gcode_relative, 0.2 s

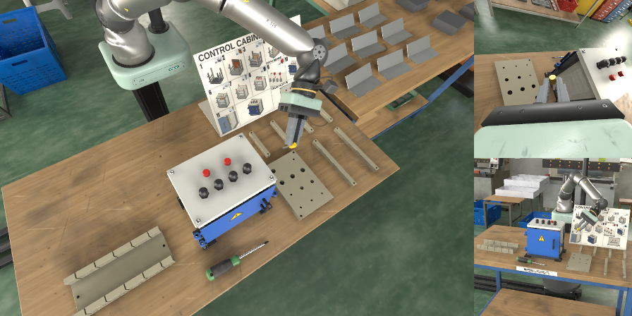R 725 238 214, 56 -53 -63, -25 -84 48, 13. Base. Camera 935 -76 750, -40 26 -88, 52 86 2

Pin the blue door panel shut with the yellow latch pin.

G91 G1 X15.9 Y-11.6 Z-2.9 A3.5 B-7.6 C-8.2 S0.2
